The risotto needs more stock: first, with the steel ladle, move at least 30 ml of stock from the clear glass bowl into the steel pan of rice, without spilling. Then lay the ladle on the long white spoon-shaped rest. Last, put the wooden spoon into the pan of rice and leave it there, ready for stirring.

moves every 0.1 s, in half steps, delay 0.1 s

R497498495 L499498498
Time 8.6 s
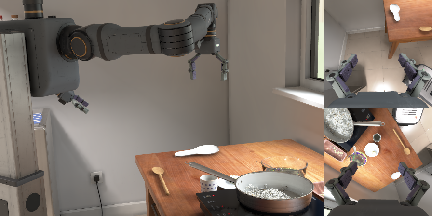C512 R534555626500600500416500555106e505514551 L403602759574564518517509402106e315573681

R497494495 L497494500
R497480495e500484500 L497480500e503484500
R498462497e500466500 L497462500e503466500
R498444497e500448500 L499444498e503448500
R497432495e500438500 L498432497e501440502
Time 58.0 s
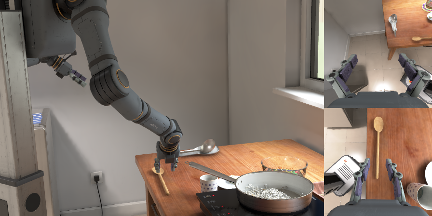C512 R493636633490577564599500516044e458545546 L403571759574564518517509402106e315542681

hold
R496510505
R495522511501500502496
R495542521
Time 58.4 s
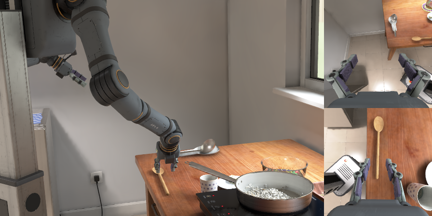C512 R493637634490577564599500516044e457545546 L403571759574564518517509402106e315542681

R494554526498502501493
R491560529
R491558526498502501497
R492550520500500500500
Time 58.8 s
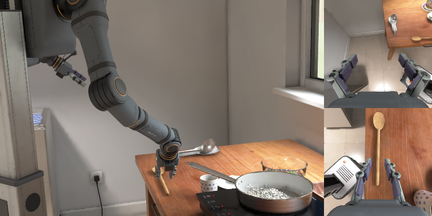C512 R492646638489576564599501516036e455551554 L403571759574565518517509402106e315542681

R495542513
R497534510
R499526506
R500518503
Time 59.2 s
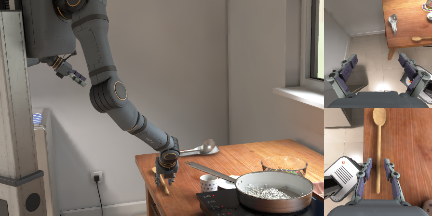C512 R491654641489576564599501516034e454555564 L403571759574564518517509402106e315542681

R500508500499500498497
R499502498
R499500498500500500466
hold
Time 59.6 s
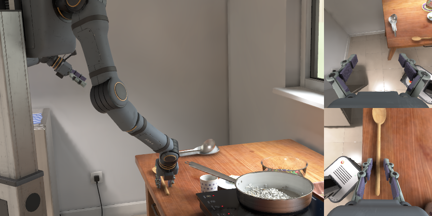C512 R491655641490576564599500516030e454555565 L403571759574564518517509402106e315542681

hold
R499500498
hold
hold
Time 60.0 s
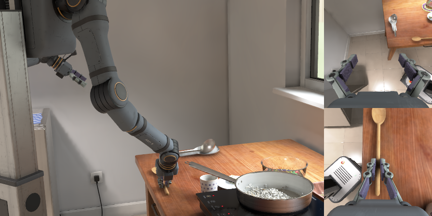C512 R491655641490576564599500516011e454555565 L403571759574564518517509402106e315542681

hold
hold
R489486491499492496500
R478472484497482490500
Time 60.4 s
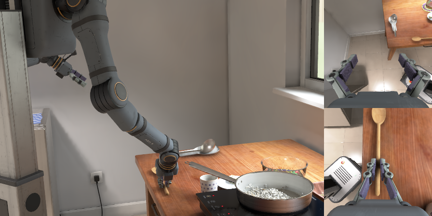C512 R491655641490576564599500516011e454555565 L403571759574564518517509402106e315542681

R470450475497470482500
R463436470498462480500
R464424467500458476500
R467418467500456476500
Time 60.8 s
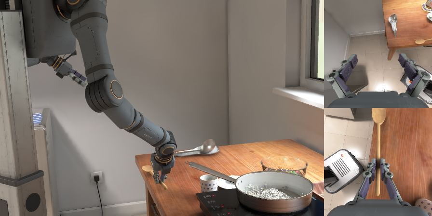C512 R486647637487579560594491532011e452552557 L403571759574564518517509402106e315542681

R469416470500456476500
R471414474501456477500
R470416479502454479500
R469420480500454480500
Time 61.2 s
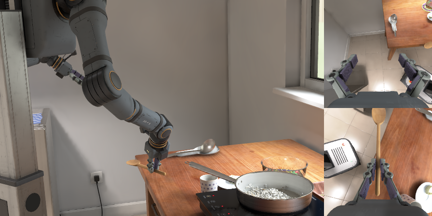C512 R482634632484582556581479554011e452545544 L403571759574564518517509402106e315542681

R468426483500452483500
R468430483500452483500
R470436485500452486500
R470442485500452486500
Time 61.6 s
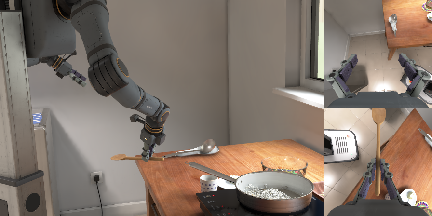C512 R477621629479584550561471574011e458537536 L403571759574564518517509402106e315542681

R473448483499452488500
R476454480497450490500
R479460478496450491500
R484464477495450489500
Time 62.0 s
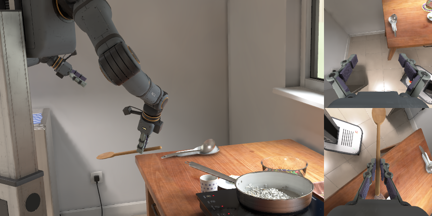C512 R472613627472586542536469588011e467529532 L403571759574564518517509402106e315542681

R490468475495452489500
R496472473495452489500
R503476473495452489500
R507478473493452487500
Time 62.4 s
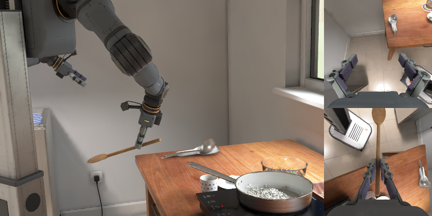C512 R471608623467589531508470595011e474523533 L403571759574564518517509402106e315542681

R515480472492452489500
R521482470492452489500
R530484469492452489500
R535486470492452489500
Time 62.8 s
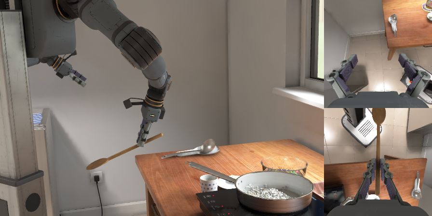C512 R473605618467593518480475595011e481519535 L403571759574564518517509402106e315542681

R542486470491452487500
R548484471491452487500
R555484470491452487500
R561484471489452488500
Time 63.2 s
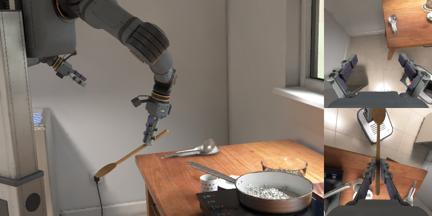C512 R481603614470595504452481586011e486517537 L403571759574564518517509402106e315542681

R568484471489454488500
R572482470489454488500
R579480470489454488500
R585480471487452489500
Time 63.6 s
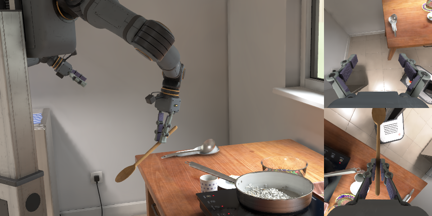C512 R492600609477597491430490571011e489515540 L403571759574564518517509402106e315542681

R591478472489452491500
R595478471487452492500
R601478469487452492500
R606480469487452495500
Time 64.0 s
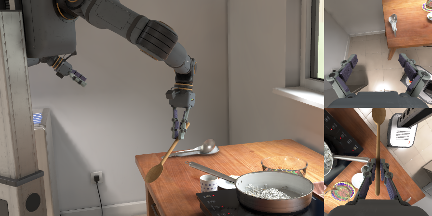C512 R508597605486597480413498549011e492515543 L403571759574564518517509402106e315542681

R608482469488452497500
R611486470488452497500
R613494469489452498500
R611504470490452500500
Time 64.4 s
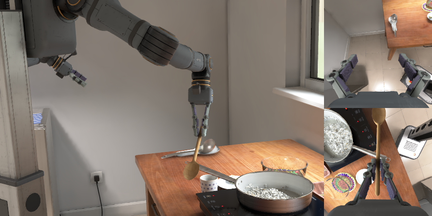C512 R526594601494595470403502523011e492519547 L403571759574564518517509402106e315541681

R607518470491450501500
R602532474491450501500
R593544475493450500500
R584554479493450500500
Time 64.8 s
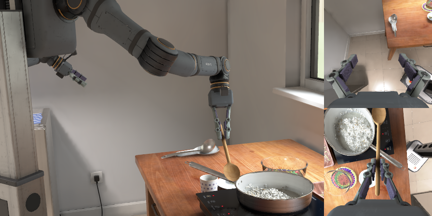C512 R544598596501594465400500495011e492527554 L403571759574564518517509402106e315541681

R574562484493450497500
R565566488492450496500
R553562492494454495500
R539552496494462495500
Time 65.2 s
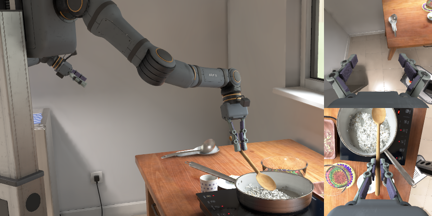C512 R557608593511592463405499468011e490535563 L403571759574565518517509402106e315541681

R523534498497476495500
hold
hold
hold
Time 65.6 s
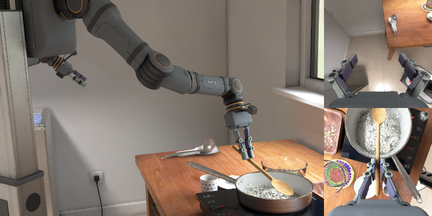C512 R562614593518591463411500455011e488538568 L403571759574565518517509402106e315541681

hold
R497514500
R497530500
R497540500500498500500
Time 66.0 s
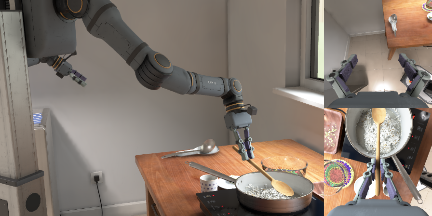C512 R561615593518591463411500455011e488538568 L403571759574564518517509402106e315541681

R497540500
R497534500
R497528500
R497516500
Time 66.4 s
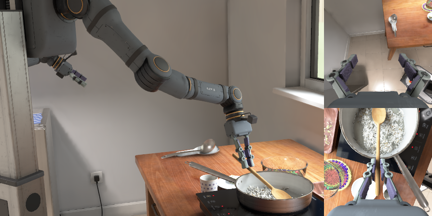C512 R561622593518591464411500455011e487540572 L403571759574564518517509402106e315541681

hold
hold
hold
hold
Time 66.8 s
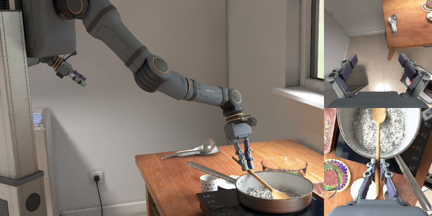C512 R561623593519591463411500454011e486541574 L403571759574564518517509402106e315541681

hold
hold
hold
R497500500502500499525
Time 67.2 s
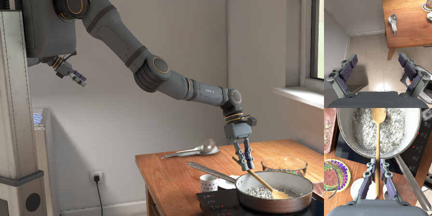C512 R561623593519591463411500454011e486541574 L403571759574564518517509402106e315541681

hold
hold
hold
hold
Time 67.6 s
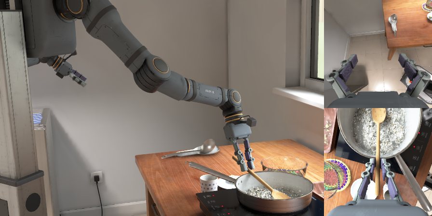C512 R561624593519591464411501454023e486541574 L403571759574564518517509402106e315542681

hold
R499496498500500500505
R497486500
R495470503500500500512
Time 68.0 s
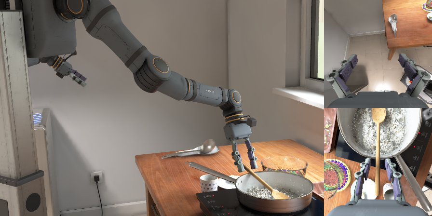C512 R561623593519591464411500454041e486541573 L403571759574564518517509402106e315541681

R493444510
R489418515500500500519
R488398518
R487390519501500502512
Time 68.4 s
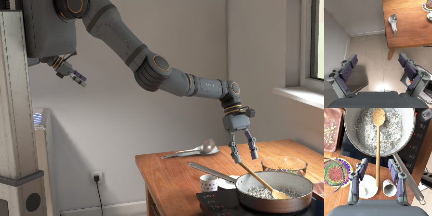C512 R560614595519591464411501454063e487540569 L403571759574564518517509402106e315541681

R487402517
R490422514
R491452509498502501500
hold
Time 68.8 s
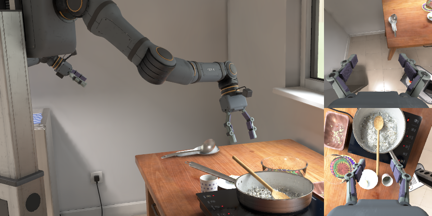C512 R559599598519591464411501454070e490534562 L403571759574564518517509402106e315541681

hold
R499496498
hold
hold
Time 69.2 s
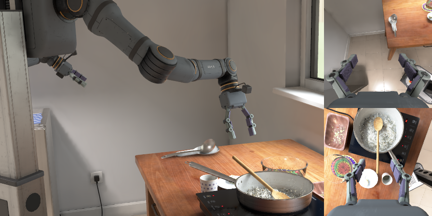C512 R559597599519591463411500455070e491533562 L403571759574564518517509402106e315541681

hold
hold
hold
hold
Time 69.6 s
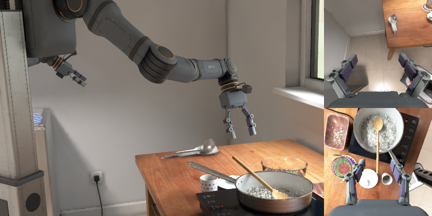C512 R559597598519591463411500455070e491533562 L403571759574564518517509402106e315541681

hold
hold
hold
hold
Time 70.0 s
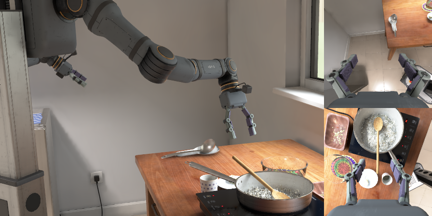C512 R559597598519591463411500455070e491533562 L403571759574564518517509402106e315541681

hold
hold
hold
hold
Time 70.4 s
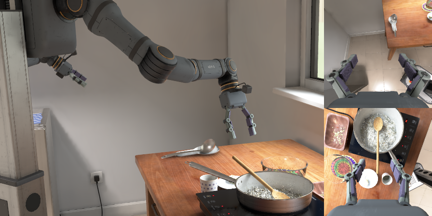C512 R559597598519591463411500455070e491533562 L403571759574564518517509402106e315541681

hold
hold
hold
hold
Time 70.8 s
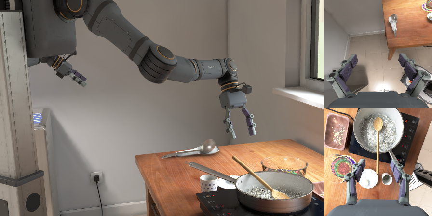C512 R559597598519591463411500455070e491533562 L403571759574564518517509402106e315541681

hold
hold
hold
hold
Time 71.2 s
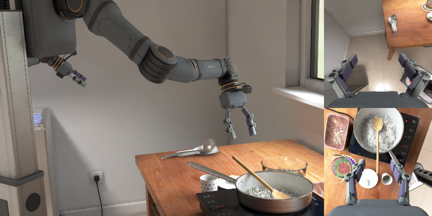C512 R559597598519591463411500455070e491533562 L403571759574564518517509402106e315541681

hold
hold
hold
hold
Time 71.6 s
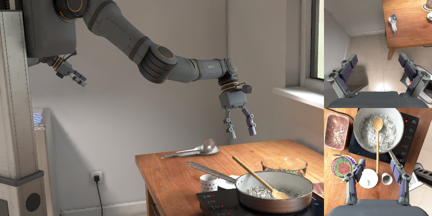C512 R559597598519591463411500455070e491533562 L403571759574564518517509402106e315541681

hold
hold
hold
hold
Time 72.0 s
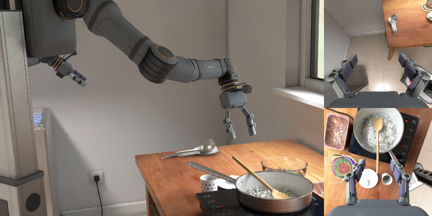C512 R559597598519591463411500455070e491533562 L403571759574564518517509402106e315541681

hold
hold
hold
hold
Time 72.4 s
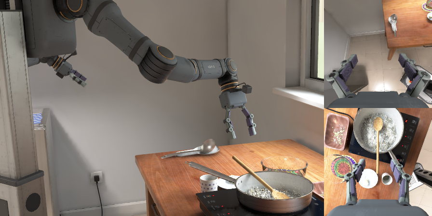C512 R559597598519591463411500455070e491533562 L403571759574564518517509402106e315541681

hold
hold
hold
hold
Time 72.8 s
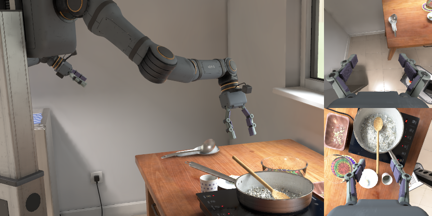C512 R559597598519591463411500455070e491533562 L403571759574564518517509402106e315541681

hold
hold
hold
hold
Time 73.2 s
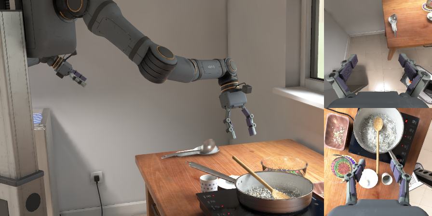C512 R559597598519591463411500455070e491533562 L403571759574564518517509402106e315541681

hold
hold
hold
hold
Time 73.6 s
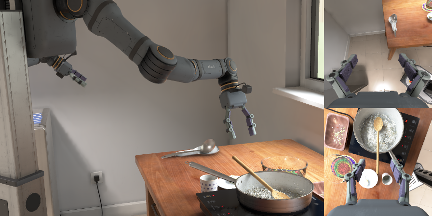C512 R559597598519591463411500455070e491533562 L403571759574564518517509402106e315541681

hold
hold
hold
hold
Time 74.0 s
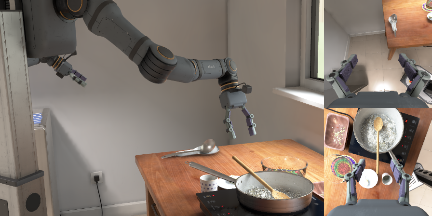C512 R559597598519591463411500455070e491533562 L403571759574564518517509402106e315541681

hold
hold
hold
hold
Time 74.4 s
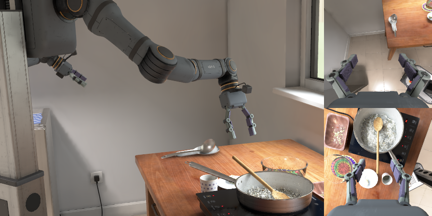C512 R559597598519591463411500455070e491533562 L403571759574564518517509402106e315541681

hold
hold
hold
hold
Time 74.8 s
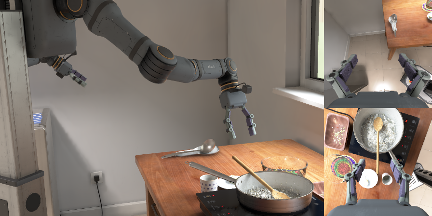C512 R559597598519591463411500455070e491533562 L403571759574564518517509402106e315541681

hold
hold
hold
hold
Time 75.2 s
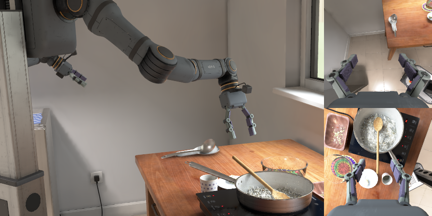C512 R559597598519591463411500455070e491533562 L403571759574564518517509402106e315541681

hold
hold
hold
hold
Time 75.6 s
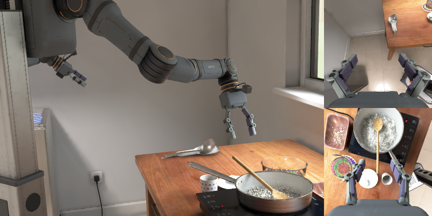C512 R559597598519591463411500455070e491533562 L403571759574564518517509402106e315541681

hold
hold
hold
hold
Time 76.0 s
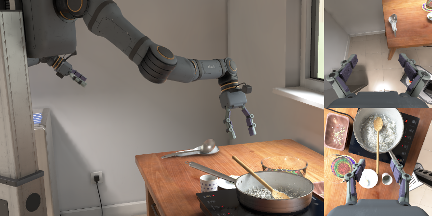C512 R559597598519591463411500455070e491533562 L403571759574564518517509402106e315541681

hold
hold
hold
hold
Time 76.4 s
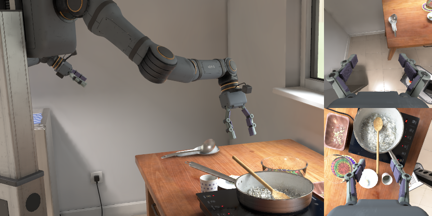C512 R559597598519591463411500455070e491533562 L403571759574564518517509402106e315541681

hold
hold
hold
hold
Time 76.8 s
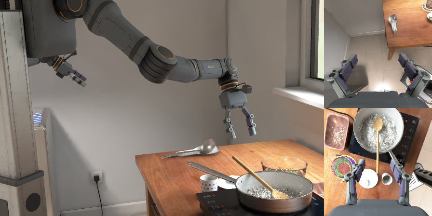C512 R559597598519591463411500455070e491533562 L403571759574564518517509402106e315541681

hold
hold
hold
hold
